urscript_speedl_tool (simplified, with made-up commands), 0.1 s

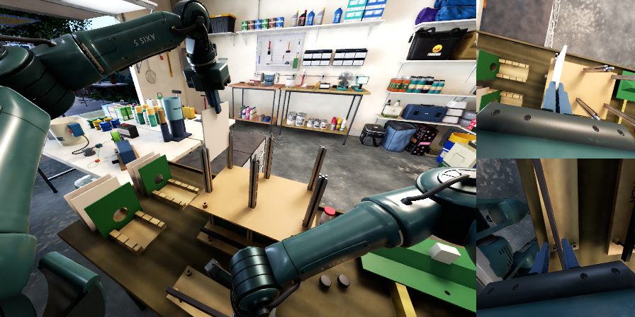R 22 473 110, 0 100 0, 34 0 94, 24. L -67 116 498, 15 94 31, 91 0 -42, 3. Base. Head 19 31. Camera 569, 0 51 86, 100 0 0

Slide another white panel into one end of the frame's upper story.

right: speedl(in_tool([0.000, 0.000, 0.000, 0.00, 0.00, 0.00]), a=5)
right: rq_move(198)
left: speedl(in_tool([-0.044, 0.003, 0.123, 0.03, -0.57, -0.01]), a=5)
left: rq_move(254)
set_base([0.000, 0.000, 0.00])
set_head([0.00, 0.00])
